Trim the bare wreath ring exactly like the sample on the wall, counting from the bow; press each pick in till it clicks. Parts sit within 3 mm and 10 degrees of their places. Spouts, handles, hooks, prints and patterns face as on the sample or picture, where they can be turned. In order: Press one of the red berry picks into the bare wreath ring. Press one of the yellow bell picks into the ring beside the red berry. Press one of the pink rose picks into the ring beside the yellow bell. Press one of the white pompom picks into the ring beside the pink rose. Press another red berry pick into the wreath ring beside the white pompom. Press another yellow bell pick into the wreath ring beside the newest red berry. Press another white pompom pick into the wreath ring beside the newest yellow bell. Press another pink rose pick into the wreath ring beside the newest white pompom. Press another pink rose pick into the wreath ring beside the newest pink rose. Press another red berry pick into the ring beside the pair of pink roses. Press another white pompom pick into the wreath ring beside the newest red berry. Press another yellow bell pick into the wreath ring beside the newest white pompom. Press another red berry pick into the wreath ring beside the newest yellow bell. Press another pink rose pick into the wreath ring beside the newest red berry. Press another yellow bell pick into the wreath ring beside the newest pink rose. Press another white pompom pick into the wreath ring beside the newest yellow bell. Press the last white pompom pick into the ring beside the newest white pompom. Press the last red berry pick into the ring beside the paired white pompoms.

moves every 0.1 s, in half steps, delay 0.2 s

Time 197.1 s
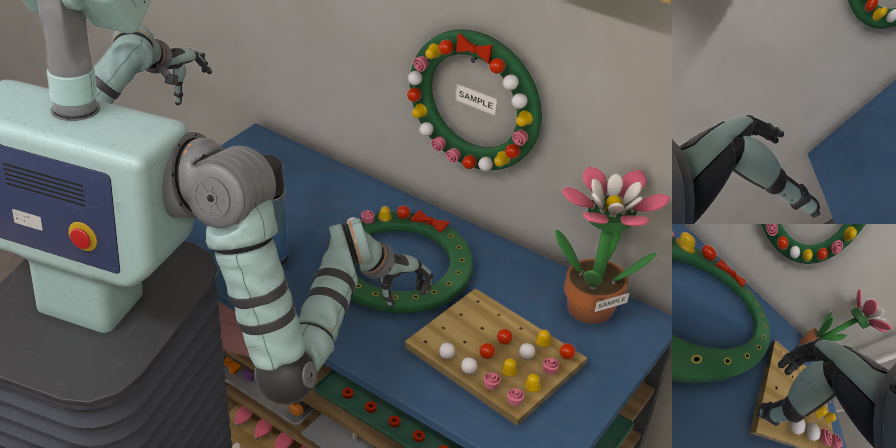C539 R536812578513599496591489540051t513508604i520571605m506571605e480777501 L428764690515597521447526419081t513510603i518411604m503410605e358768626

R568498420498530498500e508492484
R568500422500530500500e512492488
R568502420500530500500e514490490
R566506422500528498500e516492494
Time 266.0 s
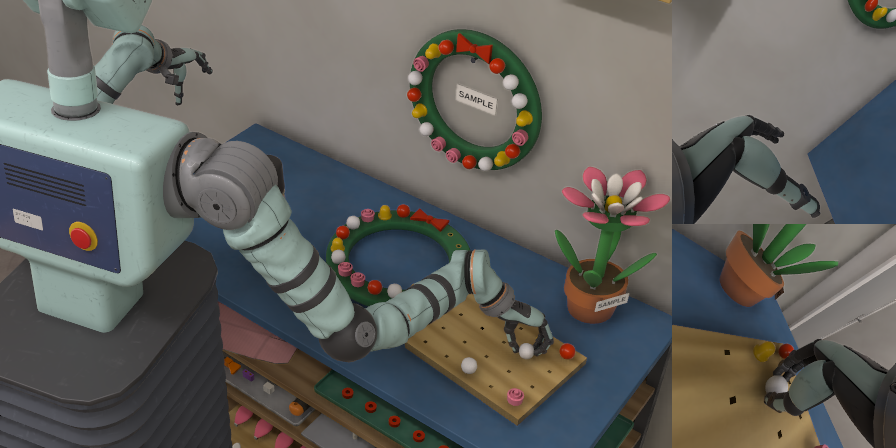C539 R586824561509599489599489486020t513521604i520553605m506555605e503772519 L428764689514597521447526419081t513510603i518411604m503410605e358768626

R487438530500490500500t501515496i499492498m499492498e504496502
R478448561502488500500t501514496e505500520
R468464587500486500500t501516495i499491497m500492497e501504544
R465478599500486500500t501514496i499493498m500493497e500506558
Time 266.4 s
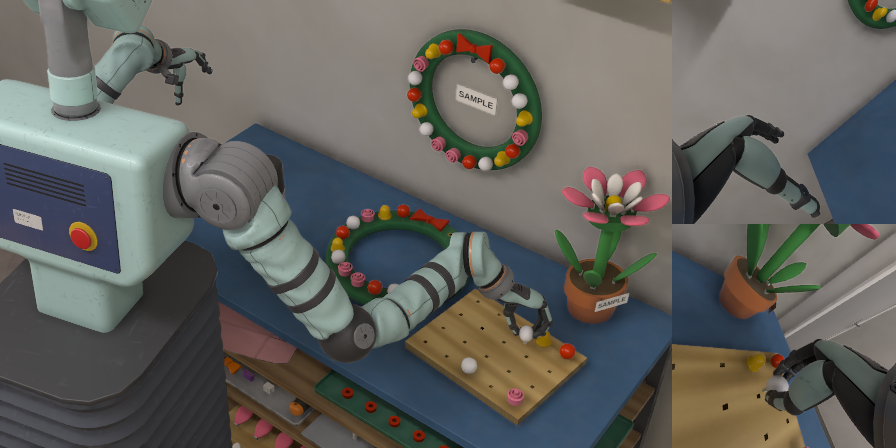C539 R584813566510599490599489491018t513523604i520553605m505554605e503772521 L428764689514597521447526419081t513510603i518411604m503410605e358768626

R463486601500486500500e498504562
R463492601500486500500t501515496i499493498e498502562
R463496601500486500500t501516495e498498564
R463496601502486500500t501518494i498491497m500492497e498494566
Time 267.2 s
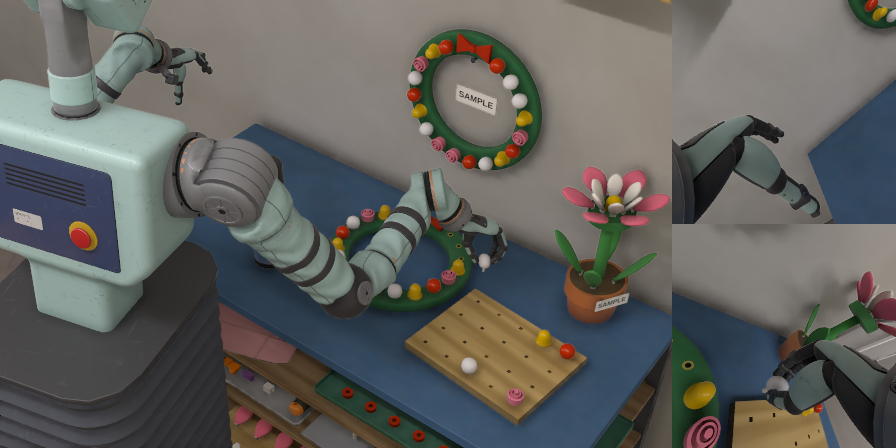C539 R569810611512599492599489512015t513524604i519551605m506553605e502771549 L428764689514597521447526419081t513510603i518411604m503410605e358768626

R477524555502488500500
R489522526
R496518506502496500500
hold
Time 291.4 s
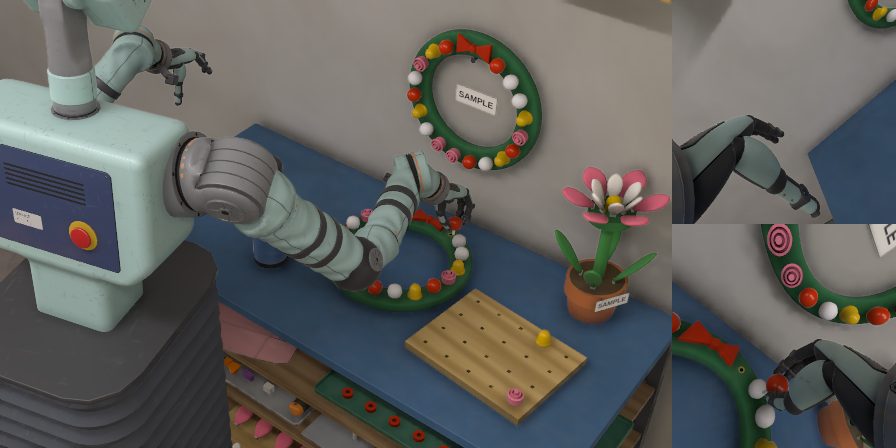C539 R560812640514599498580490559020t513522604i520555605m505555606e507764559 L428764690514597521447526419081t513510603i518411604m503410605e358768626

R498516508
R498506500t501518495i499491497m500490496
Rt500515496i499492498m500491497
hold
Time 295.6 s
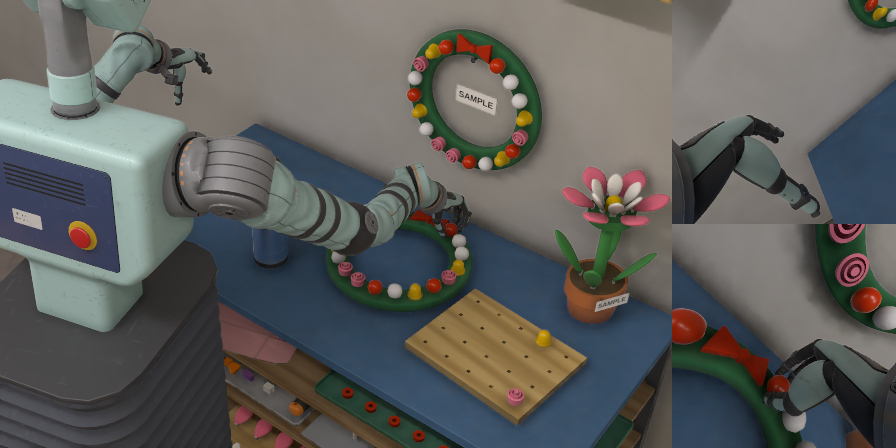C539 R560825646515599499577489563022t514519605i517555604m499552604e505761568 L428764690515597521447526419081t513510603i518411604m503410605e358768626

R498444496t499493500i501510501m501510501
R496426496t499489500i502516501m502515501
R494412492t499485500i503519501m504519501 L498498498
R490404488t500485500i502519500m503519500
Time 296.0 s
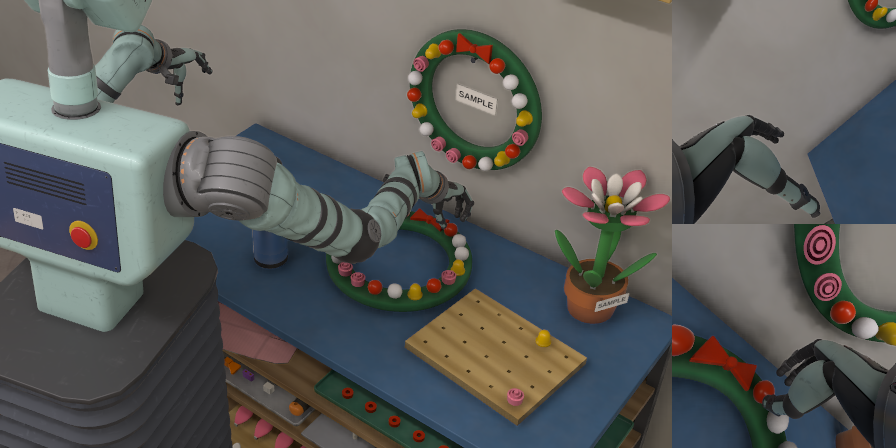C539 R560814646515599500577489563037t513513604i517564605m500562605e507762563 L428764689515597521447526419081t513510603i518411604m503410605e358768626

R477406477i502511500m504513500
R465412463i501504499e497516468
R453430447
R446448435m501501500
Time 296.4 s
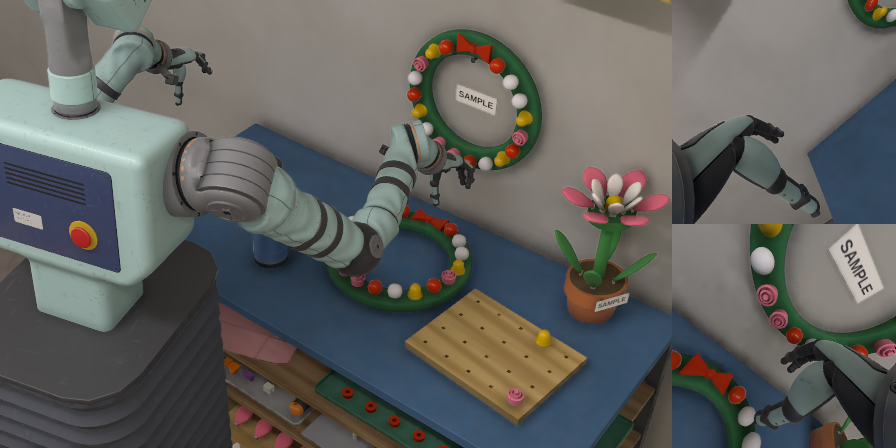C539 R554792639515599500577488563069t513498604i520580605m504580605e507765557 L428764690515597521447526419081t513510603i518411604m503410605e358768626

R446468437
R450482445
R463492461
R475498475
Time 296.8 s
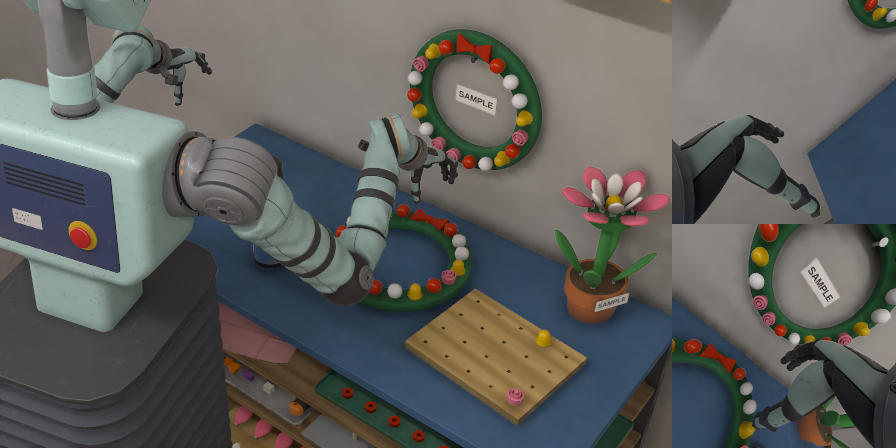C539 R545786628515599500577488563070t513498604i520580605m505580605e501772547 L428764689515597521447526419081t513510603i518411604m503410605e358768626

R488500486
hold
R498498498
hold
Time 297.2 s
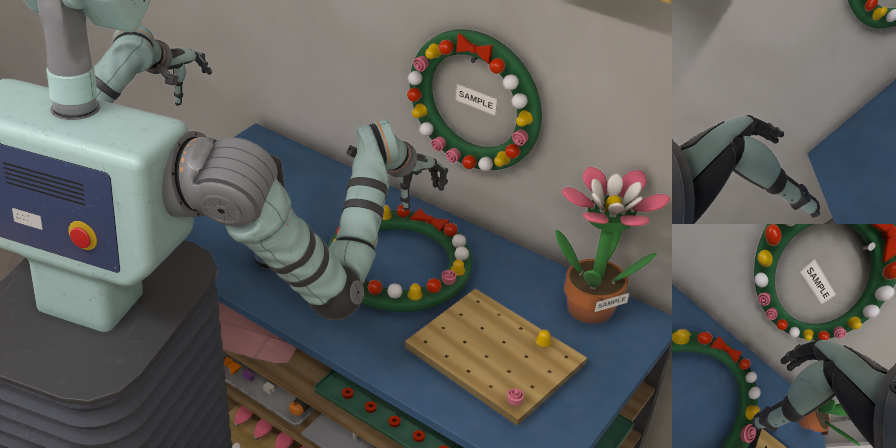C539 R542786624515599500577489563070t513498604i520580605m505580605e499774544 L428764690515597521447526419081t513510603i518411604m503410605e358768626

hold
hold
hold
hold
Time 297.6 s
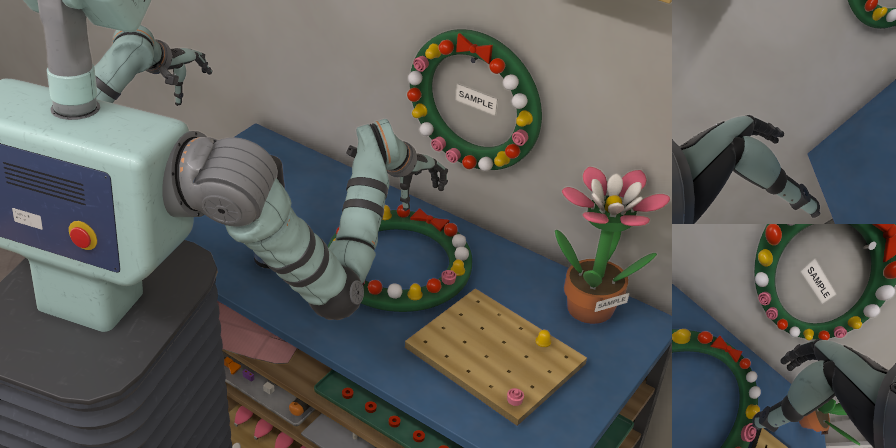C539 R542786624515599499577489563070t513498604i520580605m505580605e499774544 L428764689515597521447526419081t513510603i518411604m503410605e358768626

hold
hold
hold
hold
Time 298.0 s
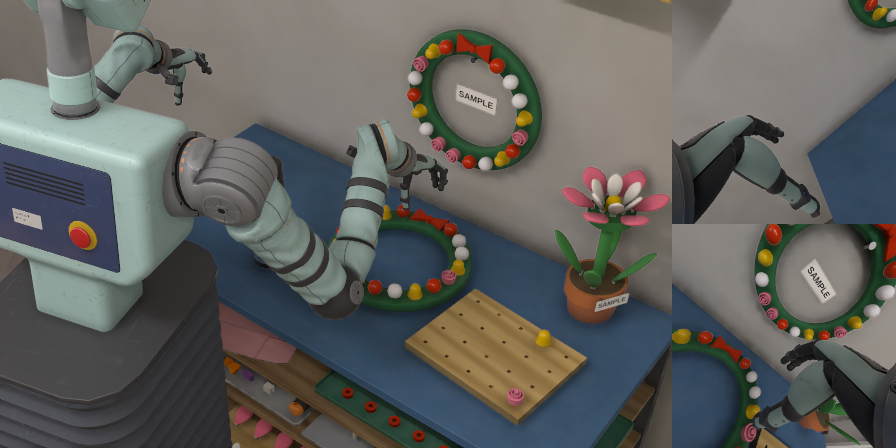C539 R542786624515599499577489563070t513498604i520580605m505580605e499774544 L428764689515597521447526419081t513510603i518411604m503410605e358768626

done
